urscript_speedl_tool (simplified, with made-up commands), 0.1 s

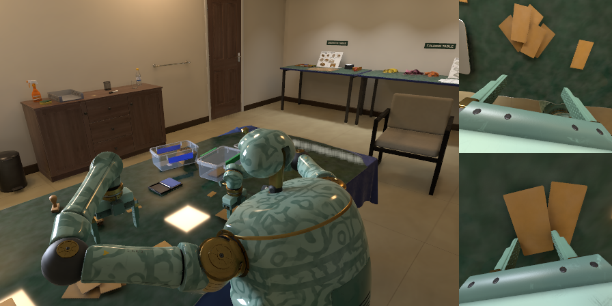R 15 772 1165, 2 100 3, 61 -4 79, 63. L -343 568 791, 0 100 0, 75 0 66, 110. Base. Camera 800, -1 38 93, 100 1 0

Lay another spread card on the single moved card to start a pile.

right: speedl(in_tool([0.048, -0.228, -0.016, 0.08, 0.07, 0.09]), a=5)
right: rq_move(121)
left: speedl(in_tool([0.000, 0.000, 0.000, 0.00, 0.00, 0.00]), a=5)
left: rq_move(0)
set_base([0.000, 0.000, 0.00])
